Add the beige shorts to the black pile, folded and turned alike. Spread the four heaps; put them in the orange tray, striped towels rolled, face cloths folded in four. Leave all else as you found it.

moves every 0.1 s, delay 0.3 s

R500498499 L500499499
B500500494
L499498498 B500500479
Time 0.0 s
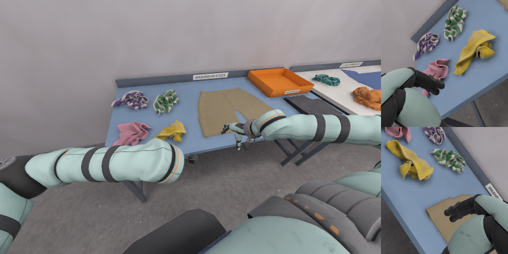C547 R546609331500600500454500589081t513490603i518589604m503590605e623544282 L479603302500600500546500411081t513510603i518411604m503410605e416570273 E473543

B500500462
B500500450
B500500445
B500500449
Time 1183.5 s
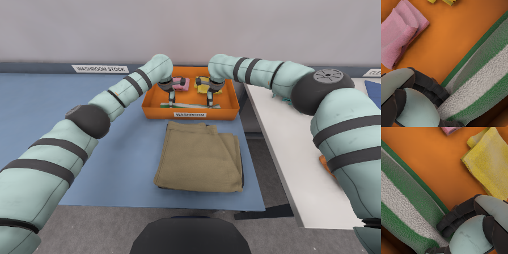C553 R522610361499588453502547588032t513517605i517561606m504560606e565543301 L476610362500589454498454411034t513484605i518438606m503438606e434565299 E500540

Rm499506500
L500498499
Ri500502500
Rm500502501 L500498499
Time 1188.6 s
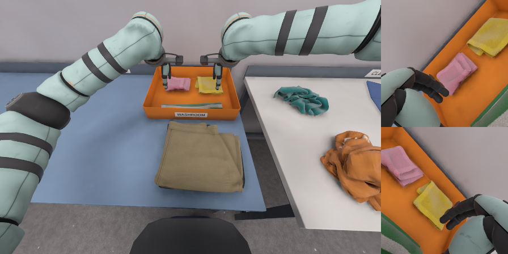C553 R525573359500600500502500600054t512506605i518572606m504572605e583515290 L476573359500600500498500400053t513493604i518428606m503428605e416553297 E500540

R532498499500504500500 B495510520
R532499499500504500500e515500491 B494510521
R531499498500504500500 B494510520
R528497497500504499500 L499498498 B495509518
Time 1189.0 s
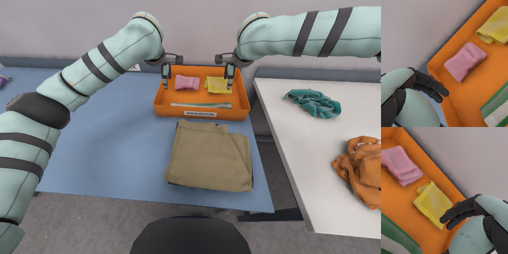C553 R537573359500600500508500600054t512506605i518572606m504572605e591516286 L476573359500600500498500400053t513493604i518428606m503428605e416553297 E500540

R524499497500503499500 B496508516
R520500498500503500500 B496506513
R515499498 B497504510
R509498498500501500500 B499503506
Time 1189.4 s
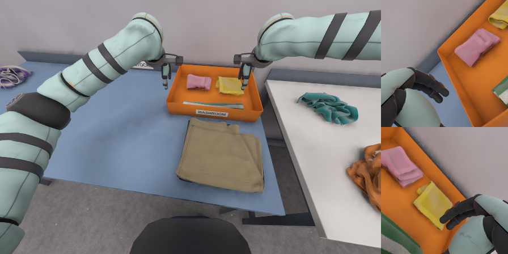C553 R551573359500600500514500599054t512506605i518572606m504572605e599516282 L476574359500600500498500400053t513493604i518428606m503428605e416554297 E500540

R504498499
R503499499 B500500501
R504499497500501500500 B500500503
R506498495 B500501504
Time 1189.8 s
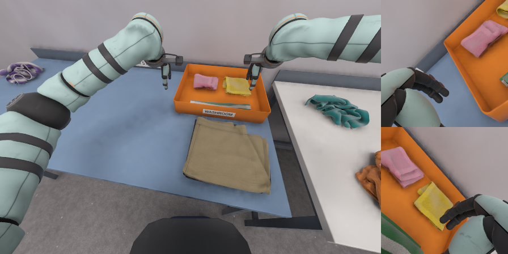C553 R557573358500600500517500599054t512506605i518572606m504572605e602517279 L476574359500600500498500400053t513493604i518428606m503428605e416554298 E500540

R508498495500501500500 B501501506
R510498495500502500500 B501502508
R512499495500502500500 B501502510
R513498493500502499500 B501502511
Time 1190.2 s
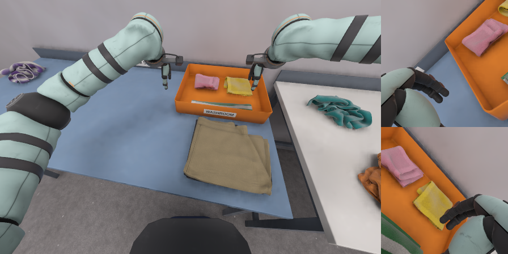C553 R559574357500600500518500598054t512506605i518572606m504572605e603517278 L476574359500600500498500400053t513493604i518428606m503428605e416554297 E500540

R516498491500503499500 B501503512
R518498490500503500500 B501504514
R519498490500503500500 B501504516
R520498489500504500500 B501503517
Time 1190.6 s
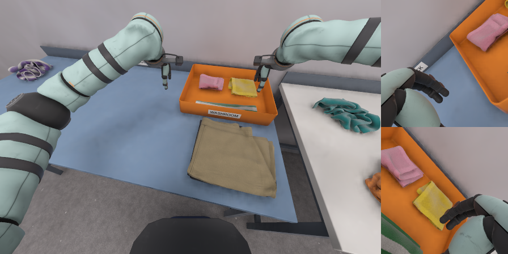C553 R565574355500600500521500598054t512506605i518572606m504572605e607517275 L476574359500600500498500400053t513493604i518428606m503428605e416554297 E500540

R522498488500504500500 B501504518
R525498487500504500500 B502504519
R524498486500504500500 B502504520
R525498485499504500500 B501505521
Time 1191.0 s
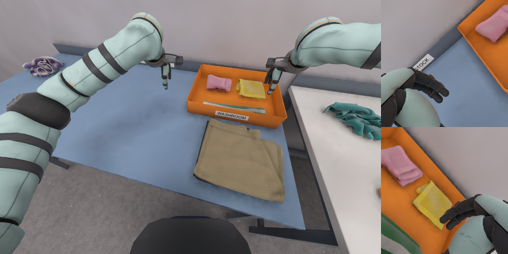C553 R574574351500600500526500597054t512506605i518572606m504572605e613518269 L476574359500600500498500400053t513493604i518428606m503428605e416554297 E500540

R526498484499504500500 B501505521
R526498482500505499500 B502505522
R527498482500505499500 B502505523
R527498482500505500500 B502505523
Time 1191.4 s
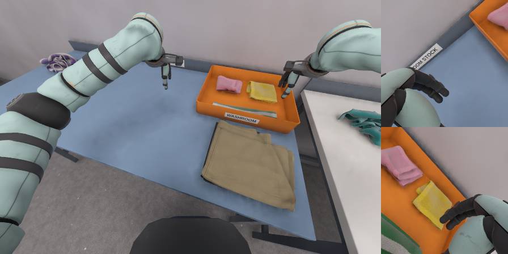C553 R585574346500600500531500595054t512506605i518572606m504572605e619519260 L476574359500600500498500400053t513493604i518428606m503428605e416554297 E500540

R527499481500505500500 B502505523
R527498480499505500500 B502506524
R526498479499505500500 B502506524
R525498479500505499500 B502505524
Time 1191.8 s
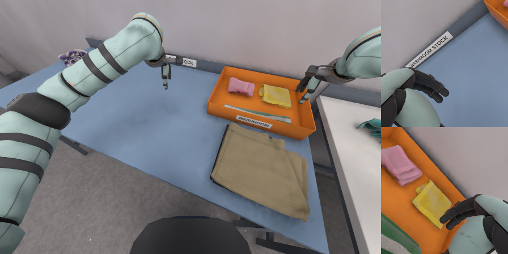C553 R597574338500600500538500592054t512506605i518572606m504572605e624521250 L476574359500600500498500400053t513493604i518428606m503428605e416554297 E500540

R526498479500505499500 B502505524
R526498478500504500500 B502505523
R524498478500504500500 B502505522
R523498479499505500500 B501505522
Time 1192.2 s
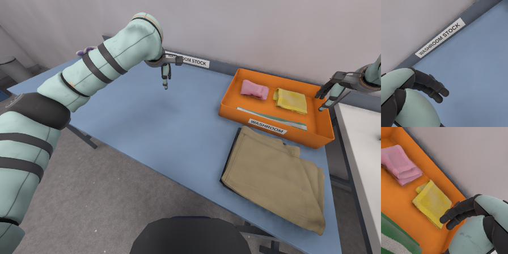C553 R610574330500600500545500589054t512506605i518572606m504572605e628524239 L476574359500600500498500400053t513493604i518428606m503428605e416554297 E500540

R521498479499505500500e502508483 B501505522
R520498479500504500500e502511481 B502505521
R519498480500504499500 B502505520
R518499481500504499500 B501504519
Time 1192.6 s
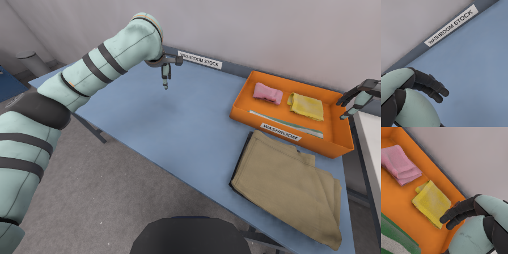C553 R621574320500600500552500586054t512506605i518572606m504572605e630527228 L476574359500600500498500400053t513493604i518428606m503428605e416554297 E500540

R517498481500504500500 B501504518
R516498481500504500500 B502504516
R513498483500503500500 B501503515
R512498485499502500500 B501503514
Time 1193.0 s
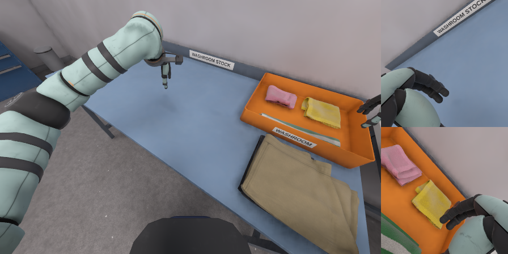C553 R629573313500600500556500583054t512506605i518572606m504572605e630531219 L476573359500600500498500400053t513493604i518428606m503428605e415553297 E500540

R511498486499502500500 B501503513
R509498488500503500500 B501502511
R508498489e499505493 B501502509
R507498490500502499500e500506495 Le500497500 B501502508
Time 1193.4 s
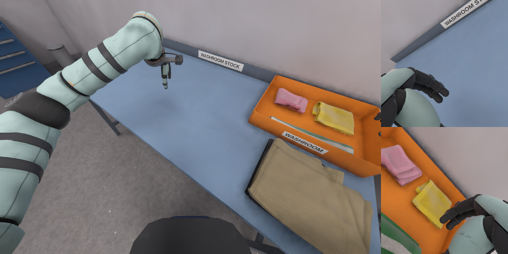C553 R637573304500600500560500580054t512506605i518572606m504572605e630533211 L476573359500600500498500400053t513493604i518428606m503428605e416553298 E500540

R504498492 B500502507
R502498494 B500501505
R501498496
R501498498
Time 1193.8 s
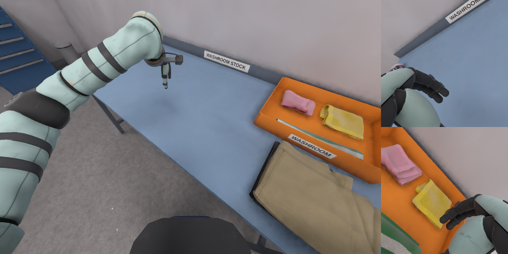C553 R641573300500600500563500577054t512506605i518572606m504572605e629536207 L476573359500600500498500400053t513493604i518428606m503428605e416553297 E500540

hold
hold
hold
E499500
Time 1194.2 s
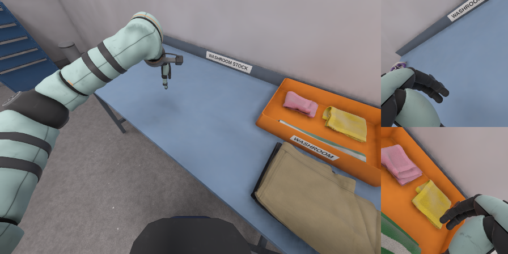C553 R642573299500600500564500577054t512506605i518572606m504572605e629536206 L476573359500600500498500400053t513493604i518428606m503428605e416553298 E500540

E484497
E456491
E422484
E395479
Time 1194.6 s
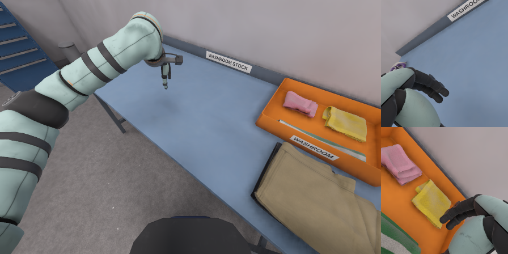C553 R642573299500600500564500577054t512506605i518572606m504572605e629536206 L476573359500600500498500400053t513493604i518428606m503428605e415553297 E500540

E382476
E386477
E407481
E441488
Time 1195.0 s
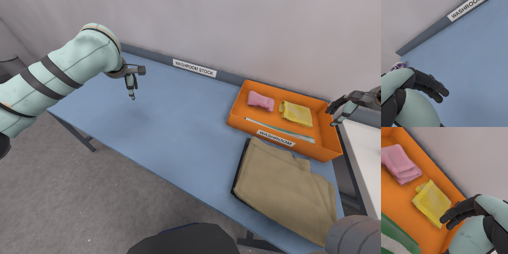C549 R618575334500600500540500591054t512506605i518572606m504572605e630538241 L442575348500600500525500403053t513493604i518428606m503428605e400554272 E484537

hold
hold
hold
hold
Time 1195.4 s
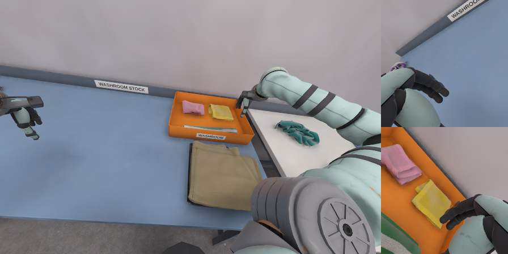C541 R564578372500600500499500600054t512506605i518572606m504572605e614540293 L398578312500600500563500422053t513493604i518428606m503428605e391557226 E459532

hold
hold
R499505515502500500500i500499500m500498501
R499513532503500500500t500506500i500493500m500492501
R498516538504500500500t500510500i500489500m500488501
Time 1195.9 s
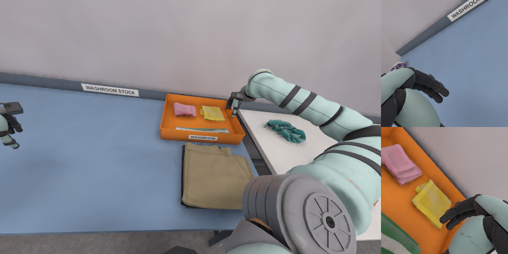C540 R558578375500600500495500600054t512506605i518572606m504572605e611541297 L395578308500600500566500425053t513493604i518428606m503428605e391557222 E457531

R498515539505500500500i500489500m500488500
R498514538505500501500t500510499i500488499m500487499
R499514537505499501500t500511499i500493499m500494499
R499514537505499500500t500511500i500494500m500494500
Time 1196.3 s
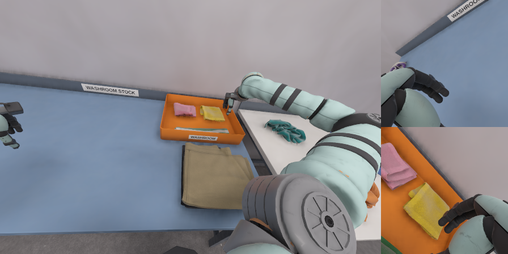C540 R557584389500600504495496600040t513512605i518564606m504563606e607538304 L395578308500600500566500425053t513493604i518428606m503428605e391557222 E457531

R499514537505500500500t500506500i500496500
R498515538505500500500t500503500i500496500
R498515537505500500500t500502499m500498499
R498516531505500500500t501509497i499494498m500496498
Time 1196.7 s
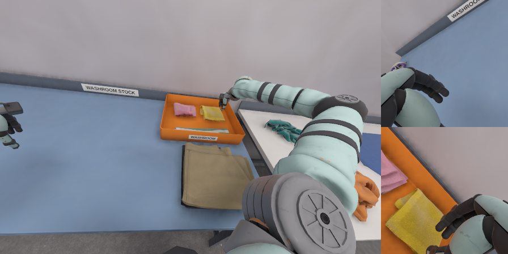C540 R557590404500600509495491599021t513522604i518556605m504555605e597534315 L395578308500600500566500425053t513493604i518428606m503428605e391557222 E457531

R498517524505500500500t500501500i500499500m500499500
R499518522505500500500t500506499i500496499m500498500
R499518522505500500500t501510497i500494498m500497499
R499519522505500500500t500498501i500502501m500501500
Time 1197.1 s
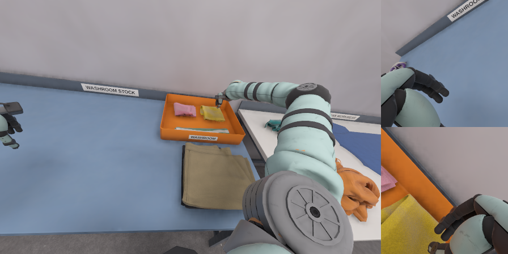C540 R556599421499599515495485599009t513529603i517550604m504551604e584533325 L395578308500600500566500425053t513493604i518428606m503428605e391557221 E457531

R499518521505500500500
R499514513
R500509504
R500507500
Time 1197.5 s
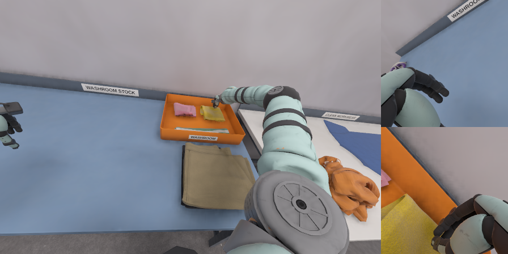C540 R556608432499598521494479598003t513533603i518548604m504549604e573539333 L395578308500600500566500425053t513493604i518428606m503428605e391557221 E457531

R499507499
R499507499
R500507499
hold
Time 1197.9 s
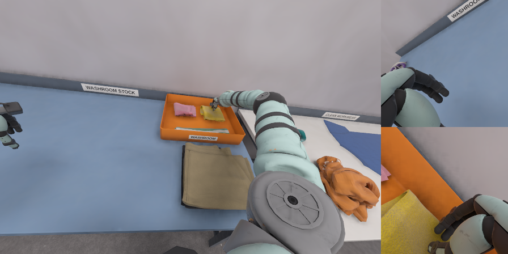C540 R556614435499597522494478597012t513527604i518552605m504551605e569545335 L395578308500600500566500425053t513493604i518428606m503428605e391557221 E457531

hold
hold
hold
hold
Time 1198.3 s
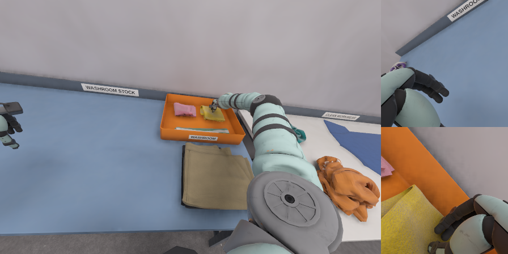C540 R556617435499597522494478597012t513527604i518552605m504551605e568548336 L395578308500600500566500425053t513493604i518428606m503428605e391557221 E457531

hold
R499498497
R497497497
R498497497
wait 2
R499500497
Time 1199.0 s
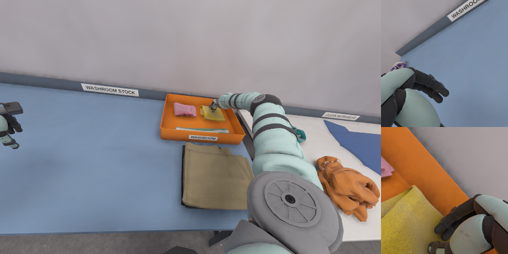C540 R555616435499597522494477597012t513527604i518552605m504551605e568548336 L395578308500600500566500425053t513493604i518428606m503428605e391557221 E457531

R499502497
R500502498
R500502498
R499502497
R499503497
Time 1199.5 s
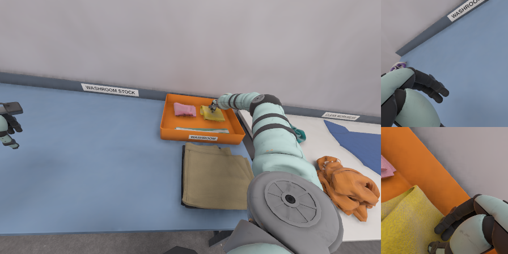C540 R555617435499597523494477597012t513527604i518552605m504551605e568548336 L395578308500600500566500425053t513493604i518428606m503428605e391557221 E457531

Rt499498500
R500501499
R500501499t500497501
Rt500497501m499500500
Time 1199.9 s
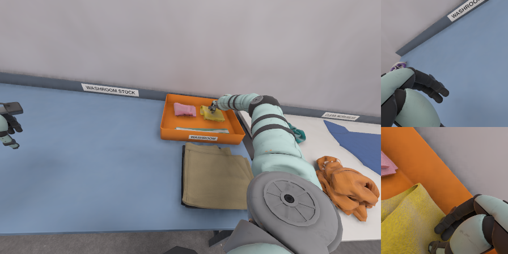C540 R555619435499597523494477597011t513528604i518552606m504552605e567549337 L395578308500600500566500425053t513493604i518428606m503428605e391557222 E457531

hold
R500501496t500497501
R500501493499500500500i500499499
R500501491t500495501
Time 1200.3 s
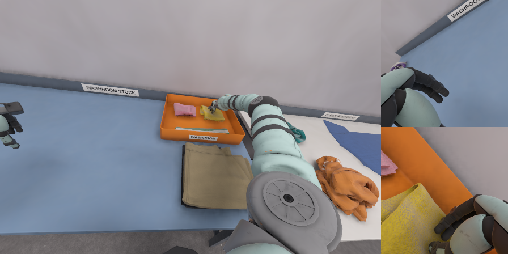C540 R555619435499597523495477597012t513528604i518552606m504552605e567550337 L395578308500600500566500425053t513493604i518428606m503428605e391557222 E457531

R500500491499500500500
R500500490t500493502e504497499
R500501490499500500500t500493502m501499501
R500501490498500500500t500492502
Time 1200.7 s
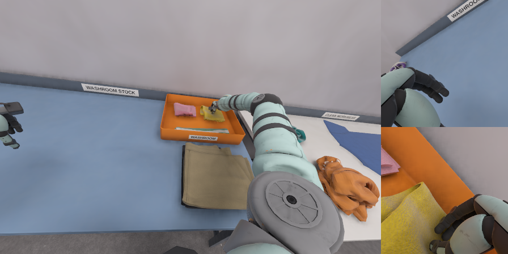C540 R555619433499598522495478597010t513530604i518552605m503552605e568547336 L395578308500600500566500425053t513493604i518428606m503428605e391557222 E457531

R500501489
R500501489499500500500t500492502i500500501e505498499
R500501490499500500500t500491502e506499497
R500501490498500500500m500500499e505500498
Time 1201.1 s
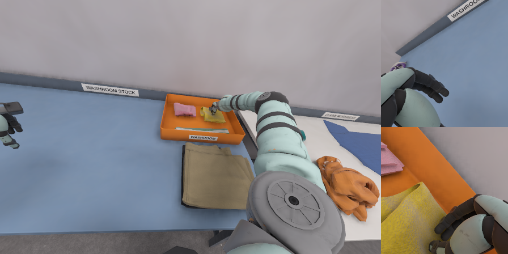C540 R555619430499598520495480598010t513529604i518552605m504552606e570545335 L395578308500600500566500425053t513493604i518428606m503428605e391557222 E457531

R501501490
R501501492t500491501
hold
hold
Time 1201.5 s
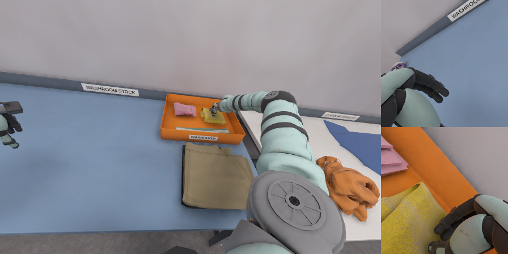C540 R555619426499598518495482598011t513528605i518551606m504551606e574543334 L395578308500600500566500425053t513493604i518428606m503428605e391557222 E457531

hold
R500500498t499491501i500501500
R500495498499500500500t500485501i500508500m499507500
R500490497498500499500t500483501i500510500m499509500
R500488497498500499500t500485500i500510499m499509500
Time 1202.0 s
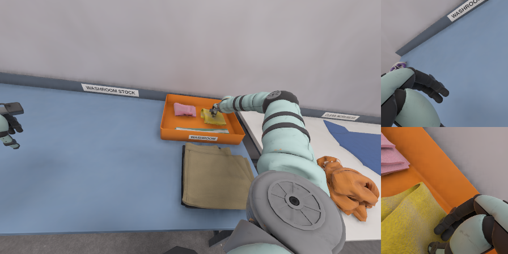C540 R555619425499598518495482598012t513527604i518551606m504551605e575542333 L395578308500600500566500425053t513493604i518428606m503428605e391557222 E457531

R500486496497500500500i500503500m500503501
R501486489496500500500t500497499m501500500
R503487482495500500500t500510499i500497500
R503488479495500500500t501523496i500492498m500496498
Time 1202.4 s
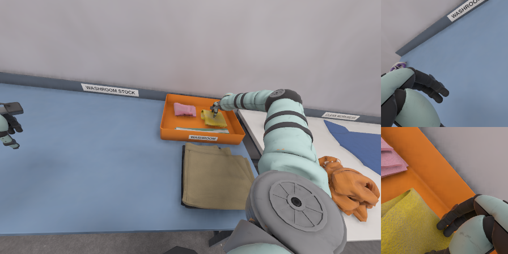C540 R556615425500599515495485599036t513512605i518560605m503560605e576541332 L395578308500600500566500425053t513493604i518428606m503428605e391557221 E457531

R503490479495500500500t500507500i500499500m500499500
R503494483495500500500t500502500i500499500m500499500
R502499486495500500500t500495502i500504501m500501501
R501501487496500500500
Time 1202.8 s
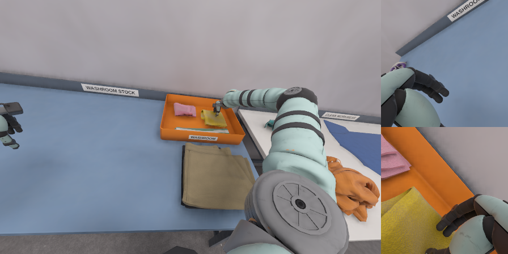C540 R557611418500600508495492600021t513523603i518555604m504558604e581537329 L395578308500600500566500425053t513493604i518428606m503428605e391557221 E457531

R502501488497500500500
R502500492
hold
hold
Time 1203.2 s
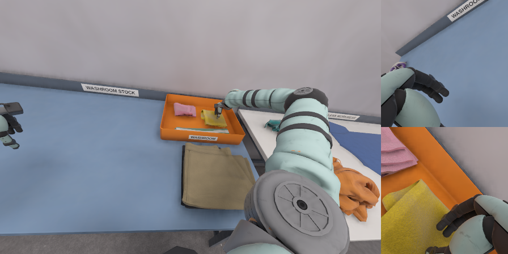C540 R558611412500600501495499600026t513520605i518558605m503558605e585536326 L395578308500600500566500425053t513493604i518428606m503428605e391557221 E457531

R499498498
hold
R500498498
R500503495
R499508491
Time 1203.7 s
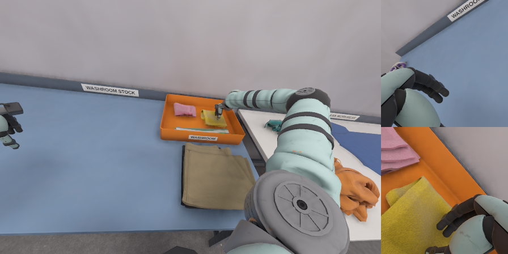C540 R558611411500600500495500600026t513520605i518559605m503558605e586535325 L395578308500600500566500425053t513493604i518428606m503428605e391557221 E457531

R498509490
R498509491
R500507494
R500505496
